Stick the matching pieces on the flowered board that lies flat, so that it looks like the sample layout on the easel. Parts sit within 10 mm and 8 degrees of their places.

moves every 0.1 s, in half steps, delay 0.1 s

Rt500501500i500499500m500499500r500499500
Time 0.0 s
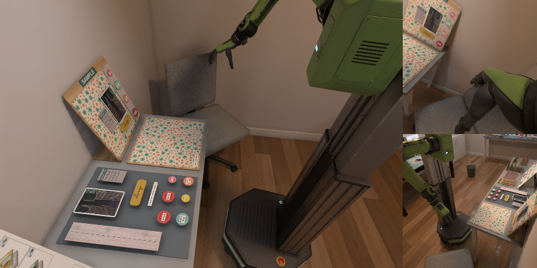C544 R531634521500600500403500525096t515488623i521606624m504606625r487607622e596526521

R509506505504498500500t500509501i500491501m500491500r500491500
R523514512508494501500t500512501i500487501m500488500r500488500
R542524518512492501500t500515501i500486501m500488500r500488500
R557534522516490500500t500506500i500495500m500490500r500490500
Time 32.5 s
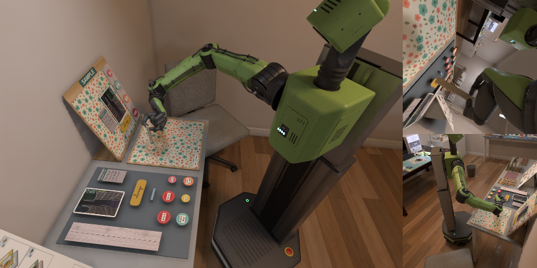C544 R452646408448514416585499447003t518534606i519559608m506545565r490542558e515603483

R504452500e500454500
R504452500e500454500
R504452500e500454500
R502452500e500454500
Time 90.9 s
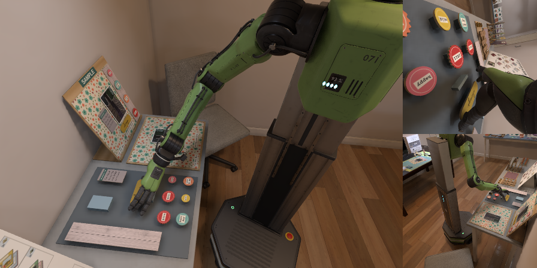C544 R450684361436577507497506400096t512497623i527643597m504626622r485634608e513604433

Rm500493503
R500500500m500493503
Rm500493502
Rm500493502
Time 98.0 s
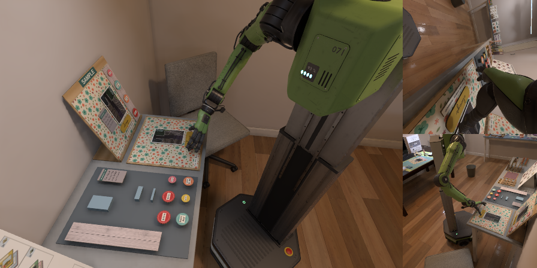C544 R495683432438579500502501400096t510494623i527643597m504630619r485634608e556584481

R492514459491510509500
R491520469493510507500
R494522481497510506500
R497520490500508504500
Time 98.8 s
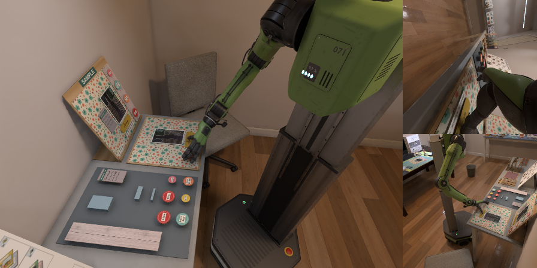C544 R493688421432573503492496400096t505491621i527643597m504630619r485634608e565598471

R500500504
R497496506
R487482507498496498500
R473468506500492498500
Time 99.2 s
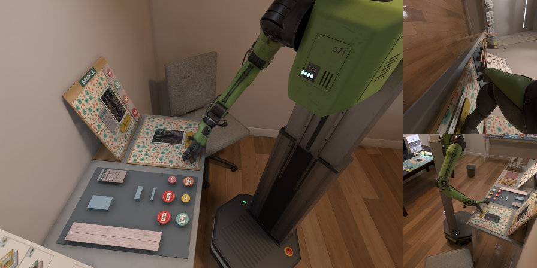C544 R492688421432573503492496400096t506491621i527643597m504630619r485634608e564597472

R451466504
R430470502502498502500
R411476504506504505500
R403480507507508507500
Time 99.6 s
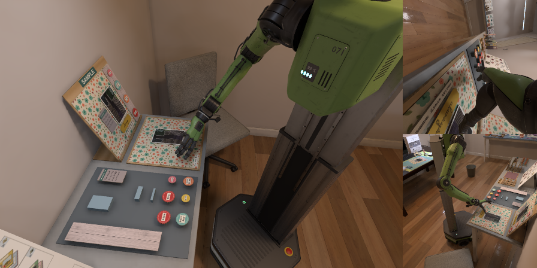C544 R480681422431573502495497400096t510495623i527643597m504630619r485634608e553593475

R399480511505510509500
R398480513505512510500
R398478513505514510500
R402474513505516510500
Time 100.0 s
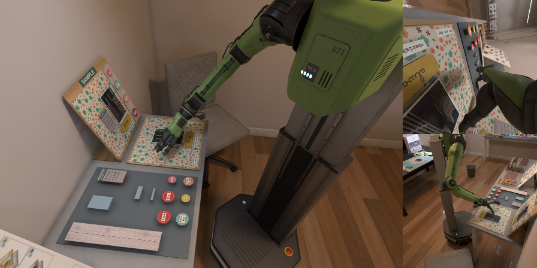C544 R462677425428569509488500401096t510495623i527643597m504630619r485634608e544594473

R410474514503514510500
R420476515503514508500
R432478514501512508500
R449482511501510506500
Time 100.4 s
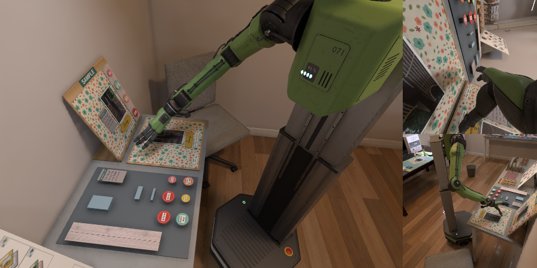C544 R441671429425563519476502403096t510495623i527643597m504630619r485634608e534596469

R471490505
hold
hold
hold
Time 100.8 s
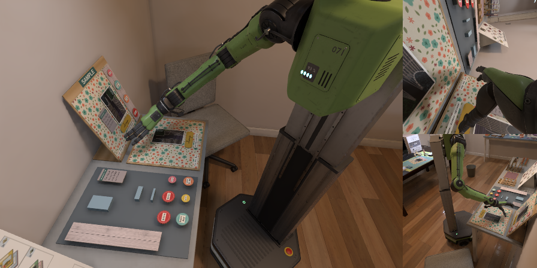C544 R436669430425562522473502404096t510495623i527643597m504630619r485634608e532596468

Ri499499502m500498500
Rt502498500i496491510m500478506r500491505
Rt506495500i492480518m500440499r501455513
Rt502495500i491472520m502422469r504417490
Rt500495500i493473516m502444454r505422455
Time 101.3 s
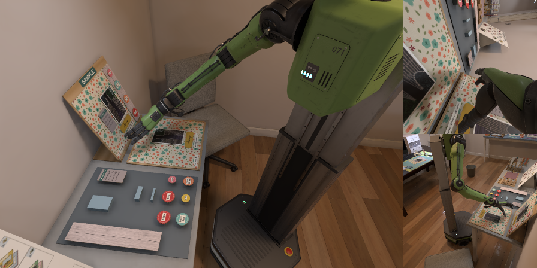C544 R436669430424562522473502404096t514492623i521629611m504584623r485602620e532597468

Rt501497500i496482509m502476462r504457451
hold
Rm500498493r501499492
Rr500500495
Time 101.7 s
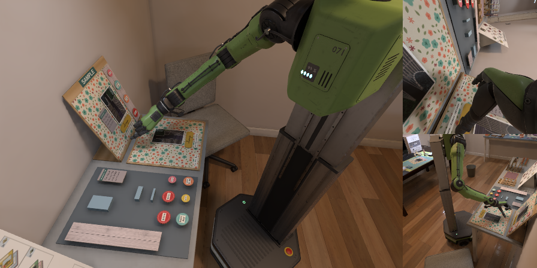C544 R436669430424562522473502404072t514488623i515607623m506544578r490539572e532597468

Rr500501496 B500500504
B500500516
Rm500501499 B500500534
R498500496 B500500551
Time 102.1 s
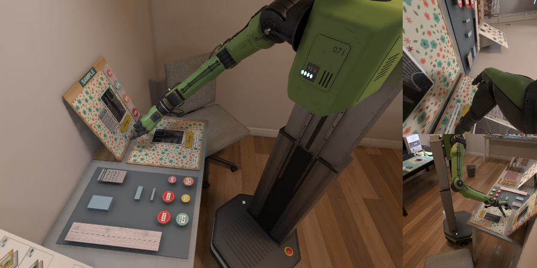C544 R435669426424562520476501403072t515488623i515606624m506543575r490540567e529597465

R499500494 B500500563
R499500494500500500500 B500500568
R500498498 B500500566
B500500558
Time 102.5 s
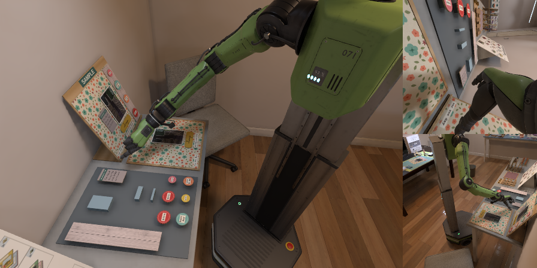C544 R430669399422562508491501400072t515488623i515606624m506544574r490540567e518597454

B500500546
B500500530
R501500503 B500500513
R500500504
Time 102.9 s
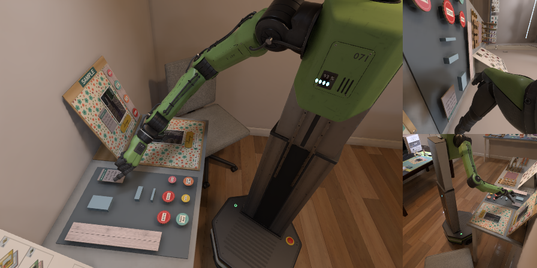C544 R429669375421562496506502400072t515488623i515606624m506544574r490540567e508597442

hold
hold
hold
hold
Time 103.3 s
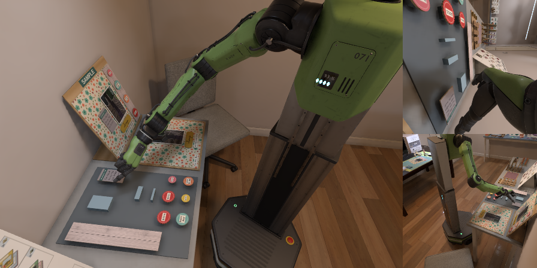C544 R429669376421562496506501400072t515488623i515606624m506544574r490540567e508597443

R487508499499504502500t500505501i500495501
R471518500498510504500t500511502i500488502
R462530501498514505500t500513501i500487501
R461540500498514505500t500504501i500495501r500500499
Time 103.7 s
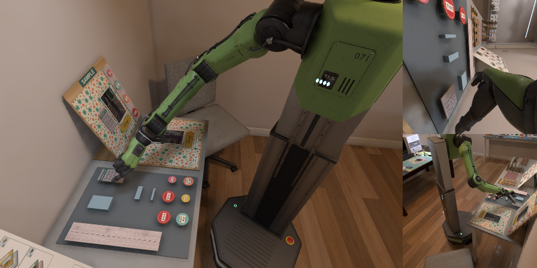C544 R426671376420561499502501400063t515493624i515599625m506544574r490540567e508599440

R470548500500512504500t500514501i500486501m501500498r500500497
R480548500500510504500t500502500i500496500m501500500r499500500
R491540500499506502500t500499499i500499499r500500501
R496530498499504502500t500497499m500500501
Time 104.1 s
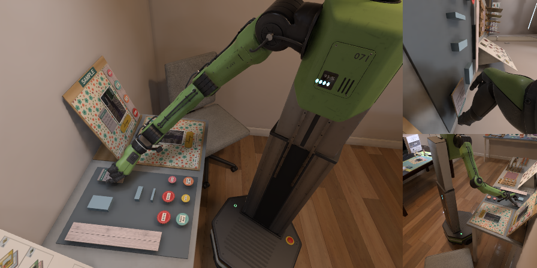C544 R419680376419558505494500400043t515506626i515585626m506544573r490540565e509608429

R500516500t500500499
Rt500507500i500492500r500500499
Rt500518500i501480500m500500497r500500497
Rt500499500i500502500m500500501r499500500
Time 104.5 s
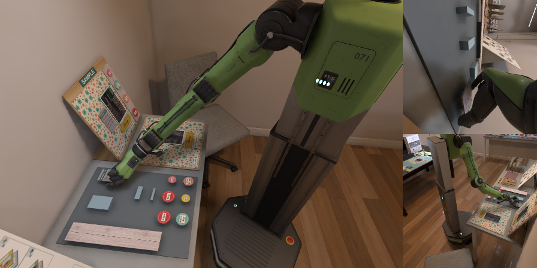C544 R419684376418557506492499400046t515505625i515587625m507544574r490540566e510610424

R500500500t500494500i500509500m500500501r500500501
Rt500491499i500511499
Rt500500499i500499500
Rt500510500i500489500
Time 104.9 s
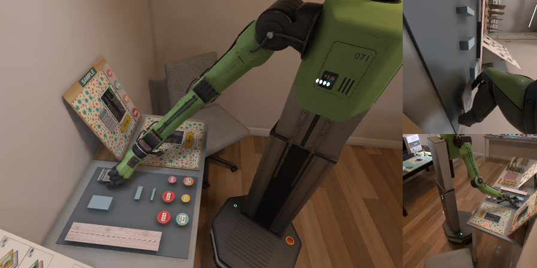C544 R419684376418557506492499400048t515504624i515590625m507544574r490540566e510610424

Rt500505500i500495500m500500499
Rm500499500
Rt500503500i500497500
Ri500495500m500500501
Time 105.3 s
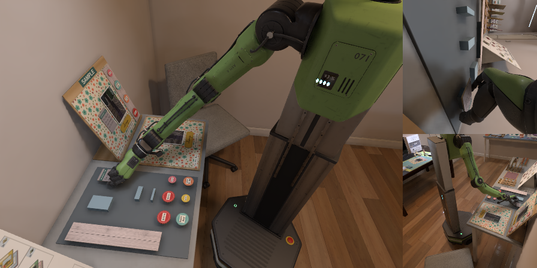C544 R419684376418557506492499400038t515510624i515584625m507543574r490540566e510610424

Rt500504500
Rt500501500i500498500
R500498500t500505500i500495500m500500497r500500498
R503486499500498500500r500500497
R505472498501496498500t500506499i500494499m500500497r500500497
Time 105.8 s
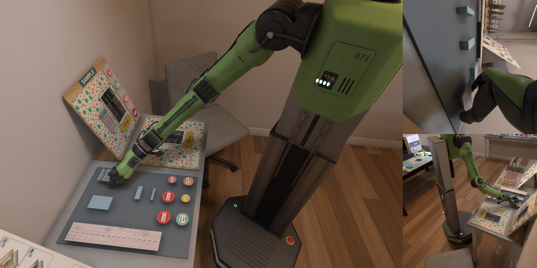C544 R419684376418558506492499400034t515512625i515580626m507544573r490540565e510610425

R520462496501492498500i501493499m500500497r500500497
R537458490501484498500t500506499m500500497r500500497
R561466486503478499500i501494500m500500497
R580474483503474499500
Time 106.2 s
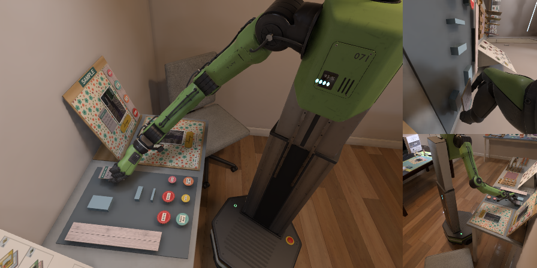C544 R425676375419558500500500400034t515512624i515579625m507544569r490540561e511604436

R591482484501472498500m500500498r500501499
R593486487500472500500
R588488489498474499500
R578488491498478499500
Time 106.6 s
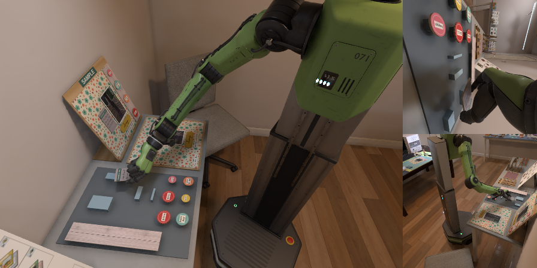C544 R443673371421559485520502402034t515513624i515580626m507544567r490541560e516599446

R564488494499482497500
R552490497499486497500
R531494499498490499500
hold
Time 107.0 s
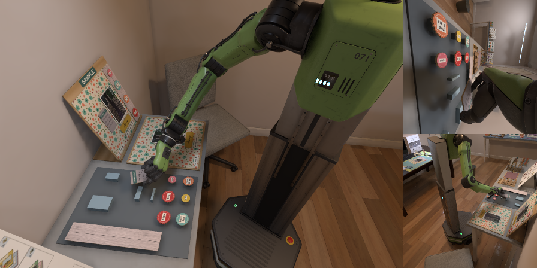C544 R455671369424560476531500405034t515513624i515580626m507544567r490541560e518596450

hold
R500500500
hold
B500500493
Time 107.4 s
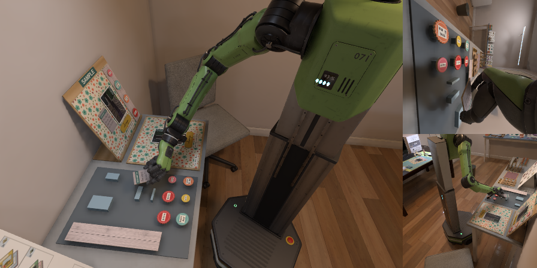C544 R457671369424559474533500405034t515513624i515580626m507544567r490541560e518596451

B500500479
R499500502 B500500460
B500500445
B500500436
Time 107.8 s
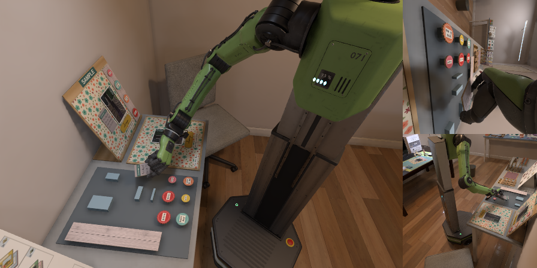C544 R456671380422560480525500403034t515513624i515580626m507544567r490541560e522596455

R501500503 B500500432
B500500434
B500500442
B500500455
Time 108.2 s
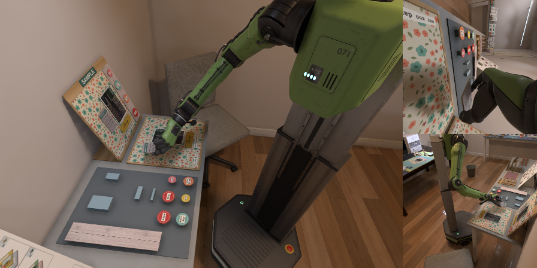C544 R459671409420560496504500400034t515513624i515580626m507544567r490541560e541595470

B500500470
R498500496t501506500r500501499
hold
hold
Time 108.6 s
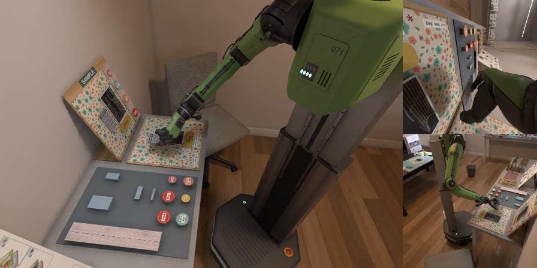C544 R460671417420559501499500400034t515513624i515580626m507544567r490542559e546596472

hold
hold
hold
R514508499
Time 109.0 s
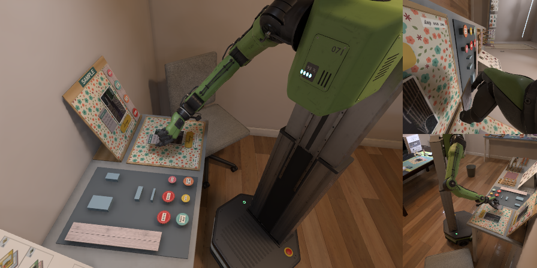C544 R460671416420559501499500400034t515513624i515580626m507544567r490542559e546596472

R528518498
R538530501
R540540505498502500500
R530548506498506502500
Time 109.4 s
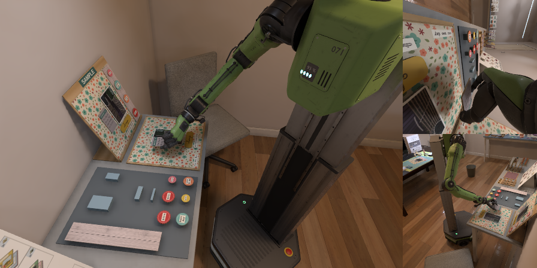C544 R466676416420559501499500400034t515513624i515580626m507544567r490542559e550598471

R516548505500508502500
R506538502500506502500
R504528500500506502500
R502516500
